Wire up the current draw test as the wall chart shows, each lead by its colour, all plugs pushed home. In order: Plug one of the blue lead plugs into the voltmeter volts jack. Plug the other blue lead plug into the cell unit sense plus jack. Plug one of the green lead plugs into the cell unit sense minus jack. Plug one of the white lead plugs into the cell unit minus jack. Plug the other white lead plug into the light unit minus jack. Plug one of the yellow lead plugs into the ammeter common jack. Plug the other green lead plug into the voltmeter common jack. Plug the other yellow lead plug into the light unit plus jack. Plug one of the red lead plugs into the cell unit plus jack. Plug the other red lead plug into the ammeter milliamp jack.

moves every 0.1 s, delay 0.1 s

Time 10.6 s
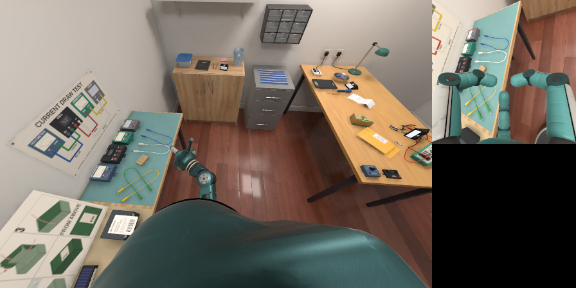C555 R454657344454560565561575474026t500479636i518511637m482511637e496648237 E479555

B506500496
B515500492
B527500486
B537500480
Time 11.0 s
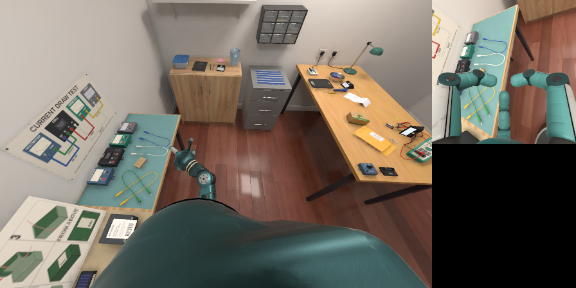C555 R454657344454560566561575475026t500479636i518511637m482511637e496648237 E479555

R499502505 B546499474
B554499469
B560498466
B565498463
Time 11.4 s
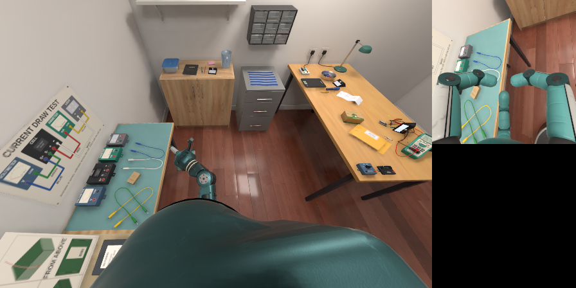C555 R454657344454560566561575474026t500479636i518511637m482511637e497648234 E479555

B569498461
B571498461
B571498460
B568497461
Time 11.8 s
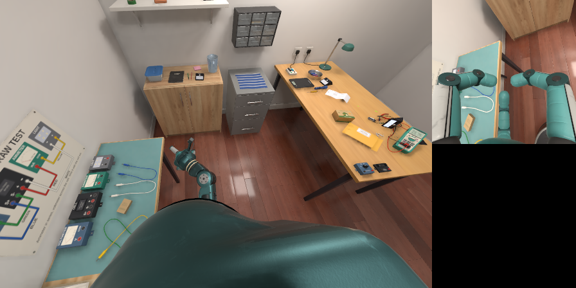C555 R454657344454560565561575474026t500479636i518511637m482511637e496648237 E479555

B565498463
B559498467
B553498471
B545499474
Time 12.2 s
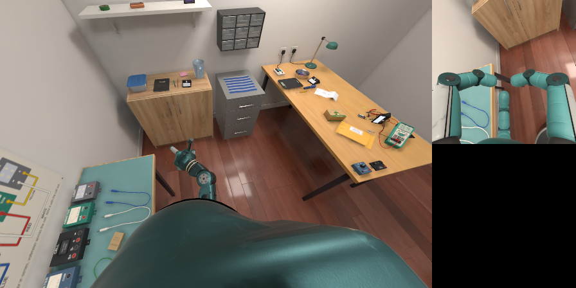C555 R454657344454560565561575474026t500479636i518511637m482511637e497648234 E479555

B536499481
B526499486
B515500492
B506500500
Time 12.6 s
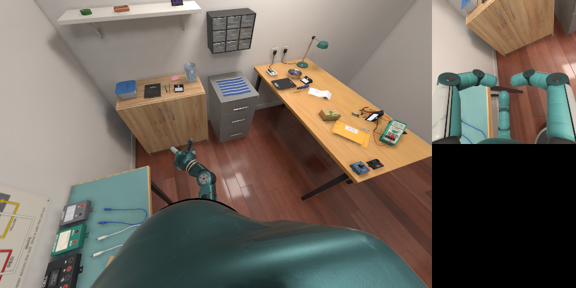C555 R454658343454560565561575474026t500479636i518511637m482511637e497648235 E479555

B503500508
B506500518
R499500500 B511500529
B516500539
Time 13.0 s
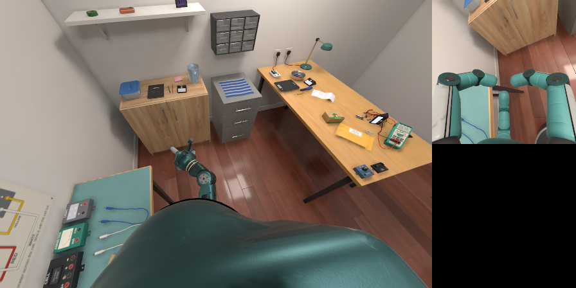C555 R454657344454560566561575475026t500479636i518511637m482511637e496648238 E479555

R497502503500499500500 B520501549
R498501501 B524501559
R499500499 B527501566
B529502571
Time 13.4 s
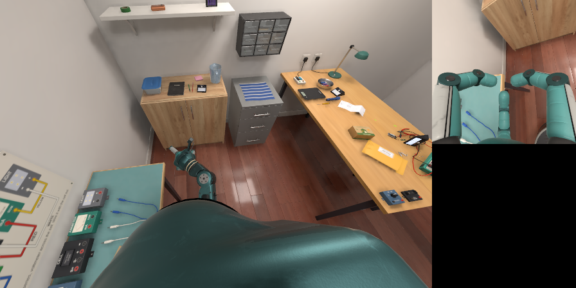C555 R453657344453560565561575475026t500479636i518511637m482511637e497648236 E479555

B531502578
B533502581
B534502583
R499500500 B535503585
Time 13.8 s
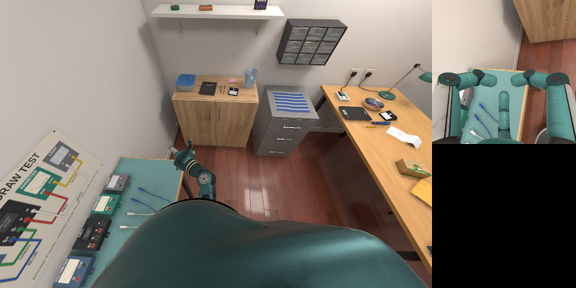C555 R453657344453560565561575475026t500479636i518511637m482511637e497648235 E479555

B534503585
B533503581
B531502577
B529502571
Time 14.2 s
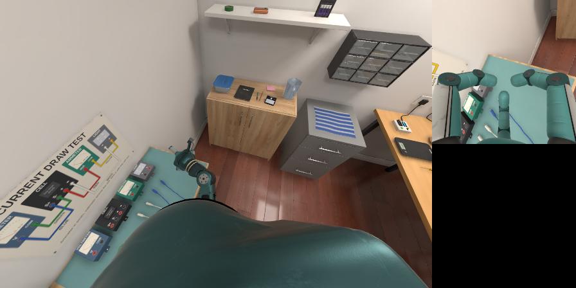C555 R453657344453560565561575475026t500479636i518511637m482511637e497648235 E479555

B527502566
B524502559
B521501549
B517501539
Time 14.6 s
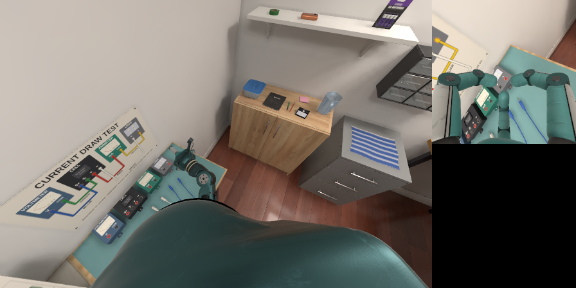C555 R453657343453560565561575475026t500479636i518511637m482511637e497648236 E479555

R501499499 B513501529
B508501519
R502499500 B503500508
hold
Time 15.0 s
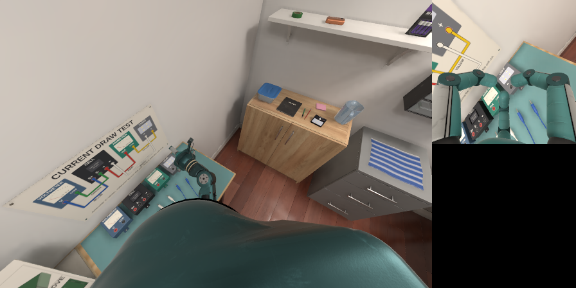C555 R454657343453560565561575475026t500479636i518511637m482511637e496648236 E479555

hold
hold
hold
hold
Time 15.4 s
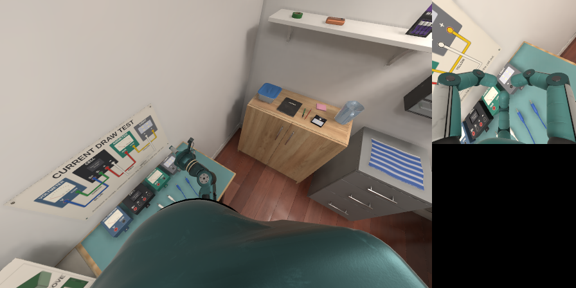C555 R454657344453560565561575475026t500479636i518511637m482511637e496648237 E479555

E506500
E527500
E559500
E593499
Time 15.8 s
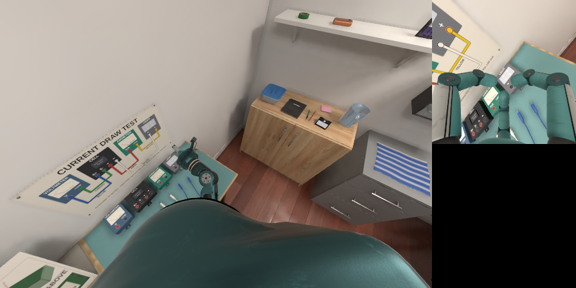C555 R460657346457560568560575472026t500479636i518511637m482511637e496648237 E482555

E620499
E634499
E634499
E618499
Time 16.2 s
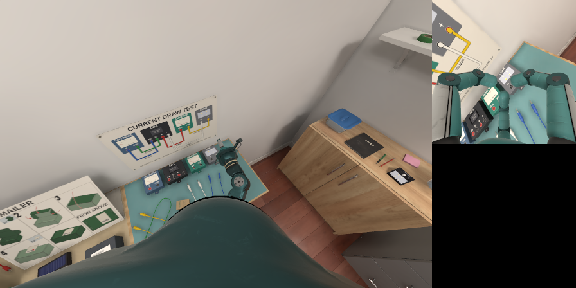C555 R519657351493560580540575447026t500479636i518511637m482511637e500648238 E510555

E589499
hold
hold
hold
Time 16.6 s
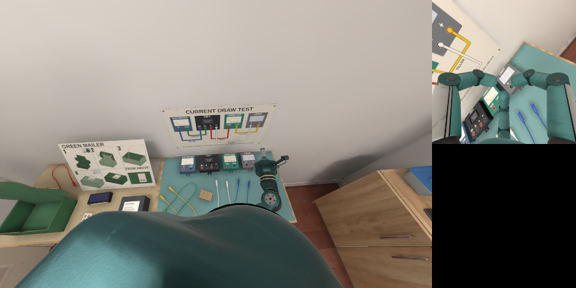C554 R561657337523560577518575436026t500479636i518511637m482511637e503648238 E531554

hold
hold
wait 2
R499496499499500502500
R497497497497500504500
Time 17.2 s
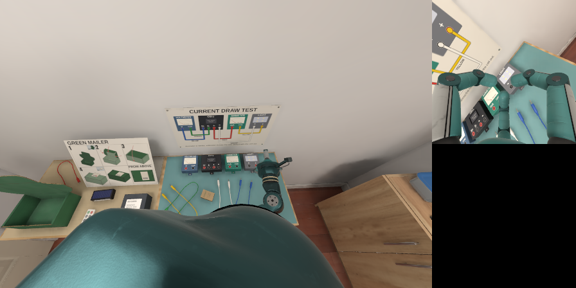C554 R563657336524560577517575436026t500479636i518511637m482511637e503648237 E531554

R495515494495501507500
R493539491492502509500
R491553489490503510500
R490555488489503511500
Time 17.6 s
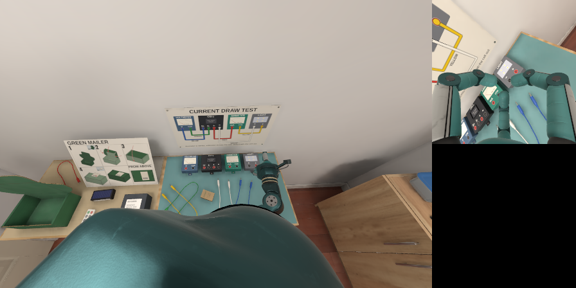C554 R560667333518569570508570429026t500479636i518511637m482511637e502648236 E531554

R491553488490502510500
R492550489491502509500
R493544490491502508500
R494538491491502507500
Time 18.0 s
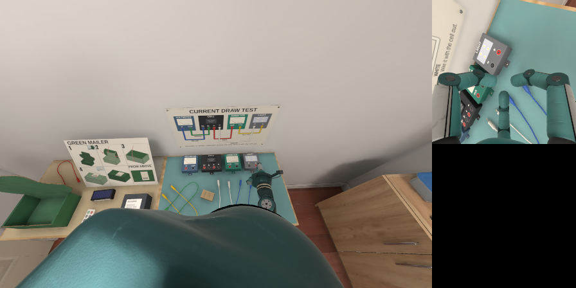C554 R557687328511578561497562421026t500479636i518511637m482511637e501648235 E531554

R496533494494501505500
R498530496496501502500
R499524498
R500518499
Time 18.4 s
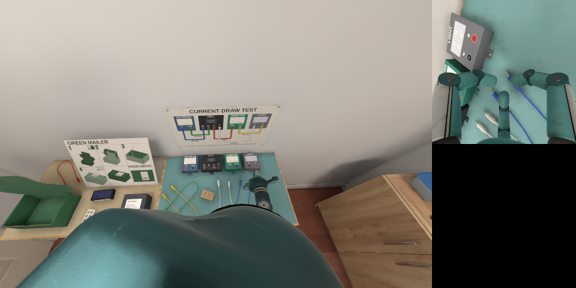C554 R555702325506584553491554416026t500479636i518511637m482511637e502648236 E531554

R500510499
hold
R500500500
R500500500
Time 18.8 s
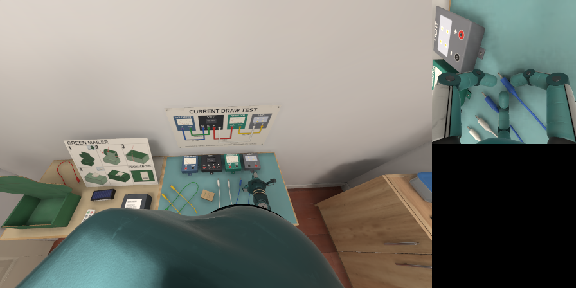C554 R555707325506585553491553416026t500479636i518511637m482511637e503648237 E531554

R499501500
R496503500500502501500
R493506500500503501500
R494509500500503500500
R498510500
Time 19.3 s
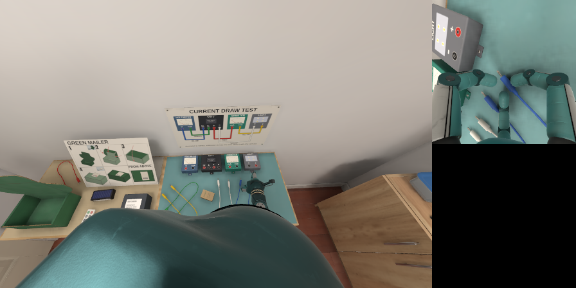C554 R553708325507585553488553416026t500479636i518511637m482511637e502648236 E531554

R500510500
R501508500
R500509499t500504500i498499500m502499500
Rt500506500i496498500m504498500
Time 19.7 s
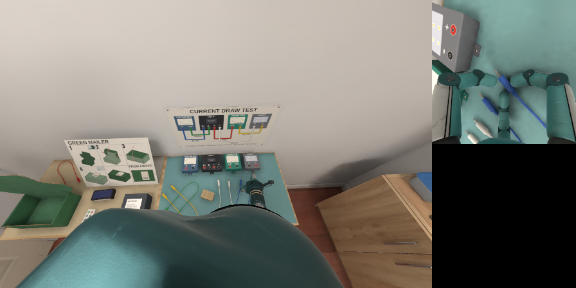C554 R553710325508584553488554416025t500479636i518510636m482510636e503648237 E531554

hold
Rt500504500i496498500
Rt500504501i496498501m503498501
Rt500503500m503498501
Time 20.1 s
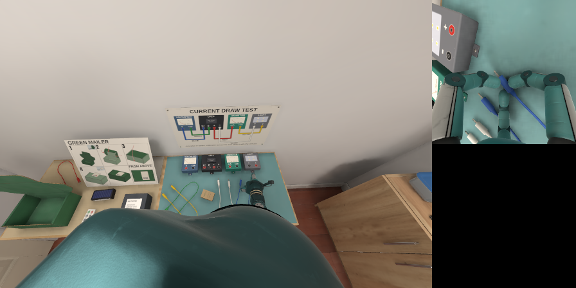C554 R553710325508585552488553416016t500485636i514508636m485509636e503648237 E531554

Rt500504500i497498501m503498501
R500508501t500499500m504498500
Rt500501499i497499498m502499499
Rt500503497i496497496m503498497
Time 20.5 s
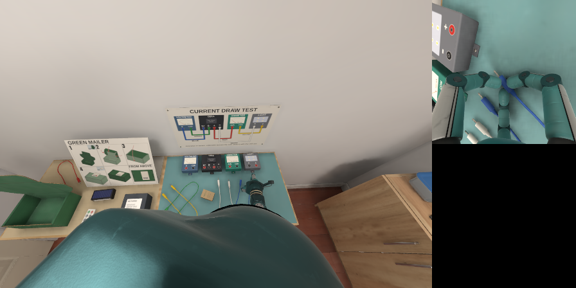C554 R553710325508585553488553416012t500486637i512507637m487507636e503648237 E531554

Ri495497496m504498497
R499505501t500503498
R499503501t500502499i494496496m505497497
R499500501m506497497
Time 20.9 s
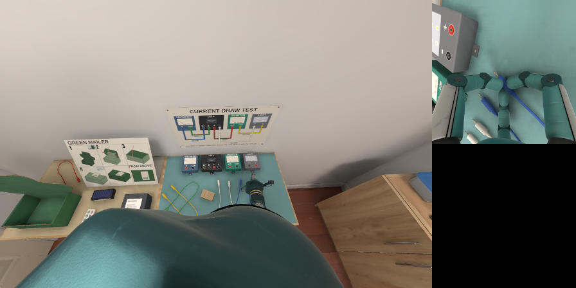C554 R553710325508585552488553416010t500489634i512507636m487507635e503648237 E531554

R500498501t500502500i492496495m507496496
R500494501t500502499i492495494
R500489500i491495493m508496494
R500485499t500502499i490494492m509495494
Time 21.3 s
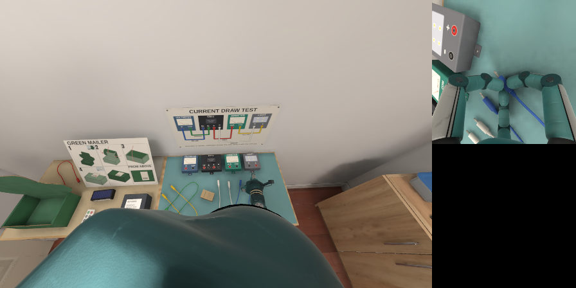C554 R553709325508585552488553416009t500491633i512507636m487507636e502648236 E531554

R500484499i489494492m509495493
R500489500i489494491m510495493
Rt500502500i488493491m511494492
Ri487493489m511494491
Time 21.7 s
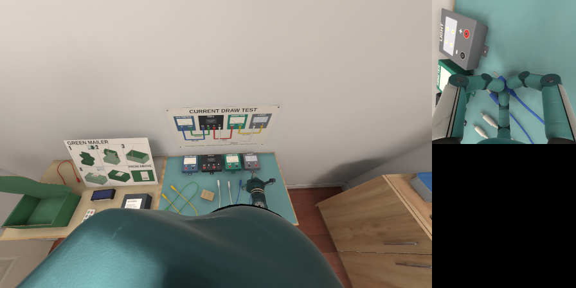C554 R553704325508585553488553416008t500491633i512507636m488507635e501648235 E531554

R500500500t500503499i487493489m512494491
R500497500i487493489
R498486502500498500500i486493489
R494474505499495498500i486493489
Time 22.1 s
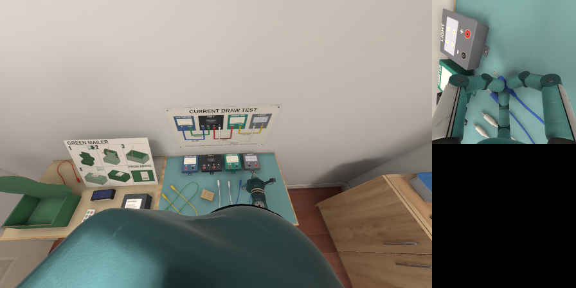C554 R553703325508585553488553416008t500492632i512507636m488507636e501648234 E531554

R484470510495488495500t500501500i486493488m513494490
R473473514492482491500t500500501i486493488m513494490
R464484517490477488500i486493488m513494490
R457495519488473488500i486493488m513494490
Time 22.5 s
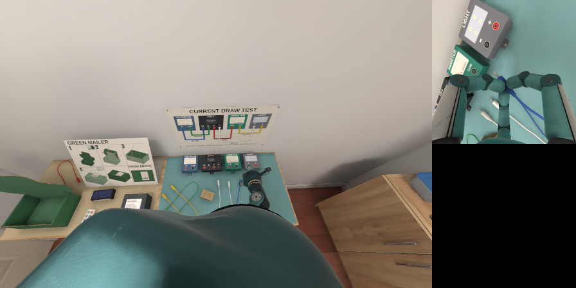C554 R545691329506588547510546412007t500492632i512507636m488507636e502648234 E531554

R452500520488472488500i486494488m513494489
R448499520488472488500t500500502i486494488m513494490
R443498519487472488500i486494488m513495490
R442497518486473487500i485494488m513495490
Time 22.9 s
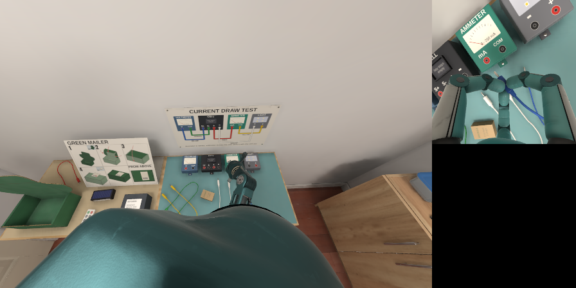C554 R524691337507594533551525418007t500492632i512507636m488507636e507648240 E531554

R443497517486473487500i485494487m514495489
R443497515487474486500i485494487m514495489
R441496513487474485500i485494487m514495489
R438495510487474485500i485494487m514495489
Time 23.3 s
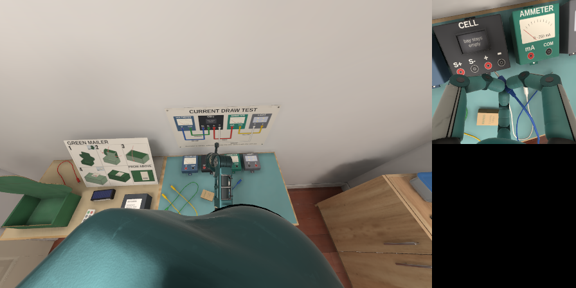C554 R501690343518597518581496441007t500492633i512507636m488507636e507647255 E531554

R436494508487474485500i485494488m514495489
R437494507488475485500i485494488m514495489
R443493506489477486500t500500502i485494487m514495489
R451493504490479486500i485494487m514495489
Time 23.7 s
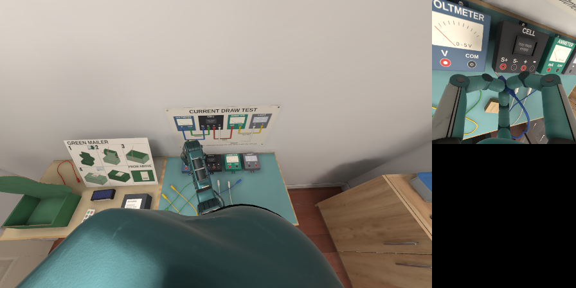C554 R475688346535593511592468476007t500492633i512507636m488507636e496641273 E531554

R460493503490482487500i485495487m514495489
R467496502491484489500i485495487m514496489
R474505501493487491500i485495487m515496489
R480514500495490493500t500499502i484495487m515496489
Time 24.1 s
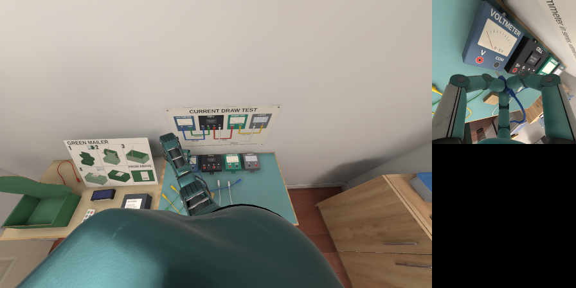C554 R460686348549586509586450505007t500492633i512507636m488507636e481631285 E531554

R489519499497494496500i484495487m515496489
R496518499i485495487m515496488
R500512499500499500500i485495487m515496488
Ri484495487m515496488
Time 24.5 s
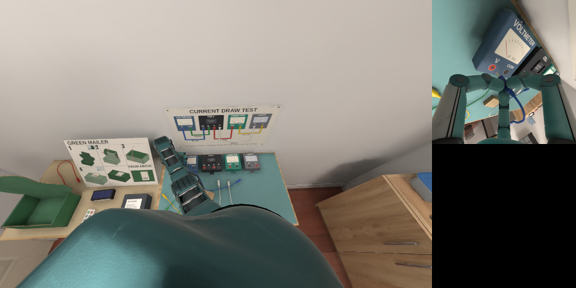C554 R456693347554584510583445514008t500491634i512507636m488507635e475625289 E531554

Ri485495488m514496489
Ri485495488m514496489
Ri485495487m514496489
R499501501499500500500i485495487m515496488
R496503502498500500500i485495488m515496489
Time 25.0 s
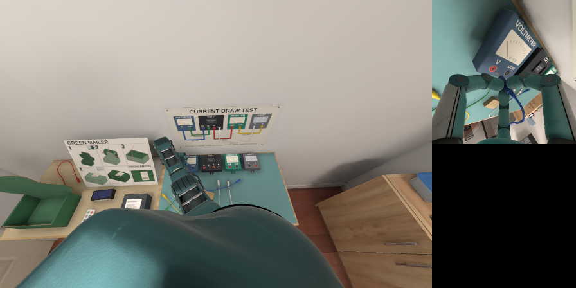C554 R456693347554584510583445514008t500491634i512507636m488507635e475625289 E531554

R495504503497500500500i485495487m514496489
R499505500i485495487m514496489
R503505498i485495487m514496489
R505505497i485495487m514496489
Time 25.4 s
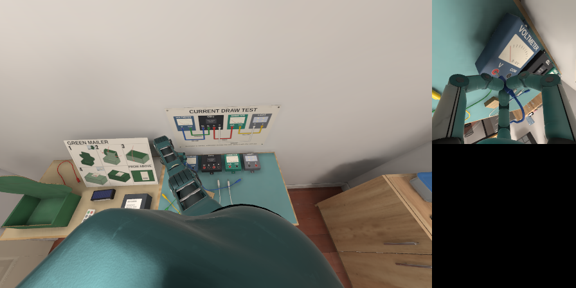C554 R454695348554584508583446515008t500490634i512507636m488507635e473622292 E531554

R505504497i485495487m514496489
R503504498i485495487m514496489
R501503500i485495488m514496489
R500503500i485495488m514496489
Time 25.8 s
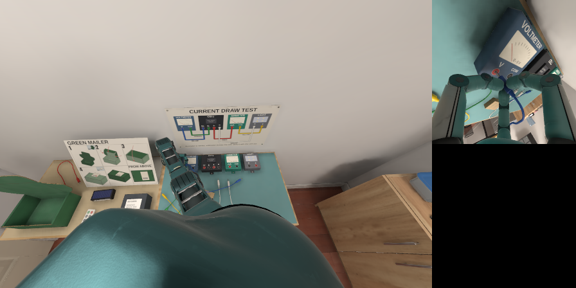C554 R456696347553584508583446515008t500490634i512507636m488507635e474624291 E531554

Ri485495488m514496489
Ri485495488m514496489
Ri485496488m514496489
Rt500502500i482494484m517495486
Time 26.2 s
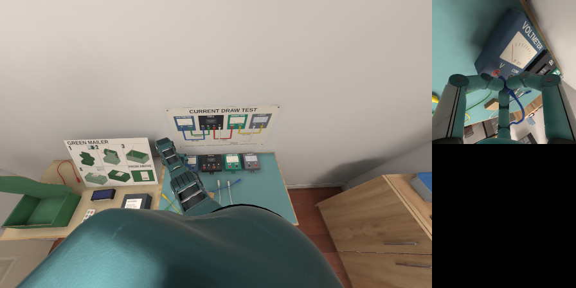C554 R456697347553584508583446515008t500490634i512507636m488507635e474623292 E531554

R498502499t500503499i481493483m518494485
R496503499i480493483m519494484
R495505499i481493483m519494484
R496506499i481493484m518494486
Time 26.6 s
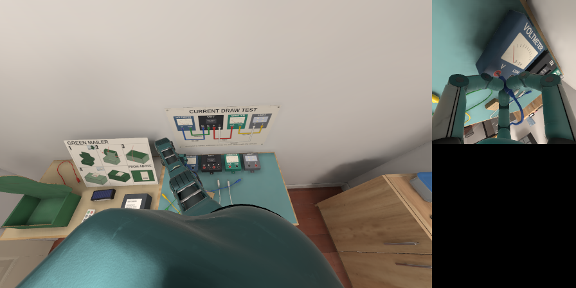C554 R454697347554584508583446515008t500490634i512507636m488507635e473622292 E531554

R498507499i481494484m518495486
R499506500i482494485m518495486
Ri481494485m518494486
Ri481494485m518495487
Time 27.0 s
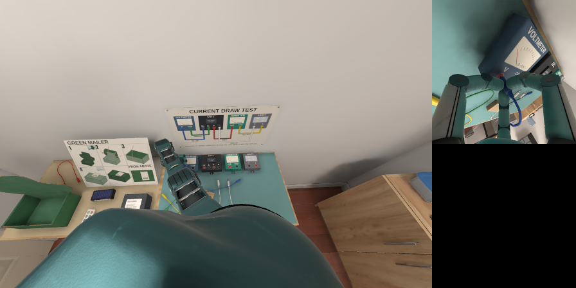C554 R454699347554584508583446515008t500490634i512507635m488507634e472621293 E531554

Ri481494485m518495487
Ri481494485m518495487
Ri481494485m518495487
Ri481494485m518495487
Rt500502499i487496491m512496492
R500501500t500501500i497499498m503499498
R501500500500500502500t500499500i501500500m499500500
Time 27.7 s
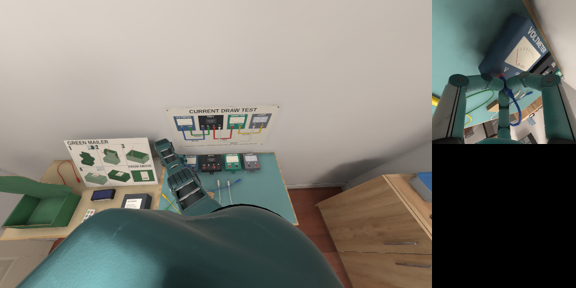C554 R454698347554584508583446515008t500491634i512507635m488507635e472621293 E531554

R502500500499500509500t500498500i501501500m499501500
R504499500498500516500t500497500i502501500m498501500
R505499500498500519500t500496500i502501500m498501500
R505498500498500517500i502501500m498501500
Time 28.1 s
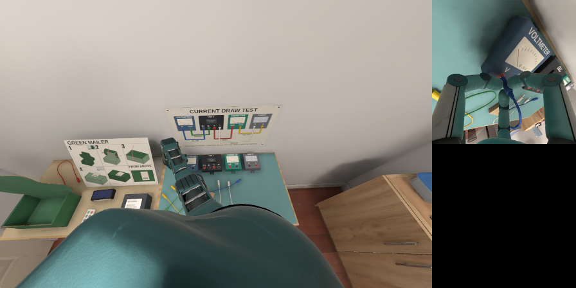C554 R455698347540591506590459516012t500488634i513508636m486508635e478626290 E531554

R503499500499500510500
Rt500497501m500500501
hold
Rt500502502i497499501m502499502
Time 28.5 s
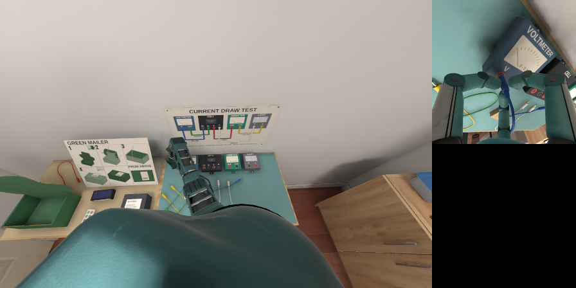C554 R455698347529596505594471517017t500485635i515509636m485509635e484630288 E531554

Ri497498501m503498501
Rt500504501i496498501m504498501
Rt500504500i496497500m504497500
Rt500499500i499500500m505497500
